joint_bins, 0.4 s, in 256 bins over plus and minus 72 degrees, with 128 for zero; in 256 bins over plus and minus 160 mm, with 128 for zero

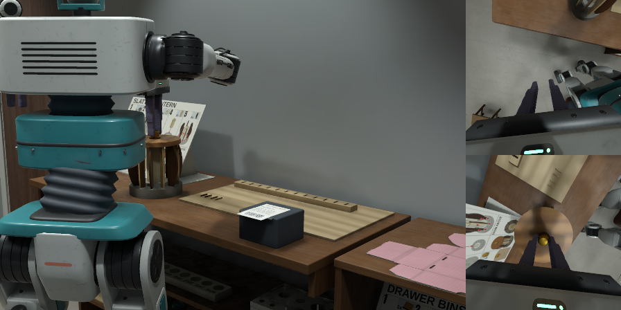R joints 82 12 -75 74 78 -101 164, 521 -38 200, 0 0 -100, -97 24 0, 29. L joints 113 76 -87 132 112 -105 44, 300 300 308, 0 0 -100, -26 -97 0, 30. Torso joints 401. Base. Camera -1257 -539 482, 97 14 -19, 14 -99 0

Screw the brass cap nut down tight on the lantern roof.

128 128 128 128 128 128 128 87 128 128 128 128 128 128 128 59 128 128 128 128
